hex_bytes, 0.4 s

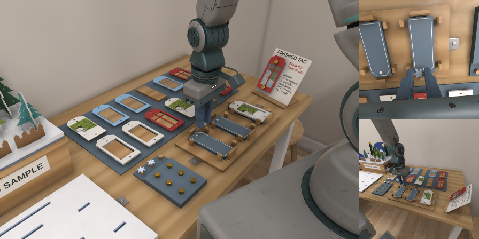R 62 433 606, 1 100 0, -65 1 -76, 17. Base. Camera 496, 0 58 82, 100 -1 0

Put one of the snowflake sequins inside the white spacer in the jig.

90E3448207DF7F6804DD3800800800
